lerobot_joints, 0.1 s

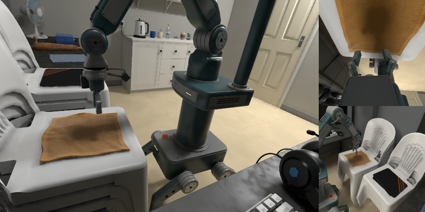R joints -12 41 106 10 33 2, 503 123 779, -1 9 -100, 3 -99 -10, 51. Base. Camera 546 653 1054, -40 -81 -44, -91 39 11
{"j1.pos": -12.0, "j2.pos": 40.9, "j3.pos": 105.9, "j4.pos": 10.1, "j5.pos": 32.8, "j6.pos": 1.6, "grip.pos": 73, "forward.pos": 0.0, "left.pos": 0.0, "turn_left.pos": 0.0}

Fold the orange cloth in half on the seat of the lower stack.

{"j1.pos": -18.7, "j2.pos": 39.6, "j3.pos": 106.1, "j4.pos": 5.3, "j5.pos": 33.9, "j6.pos": 13.4, "grip.pos": 78, "forward.pos": 0.0, "left.pos": 0.1, "turn_left.pos": 0.0}
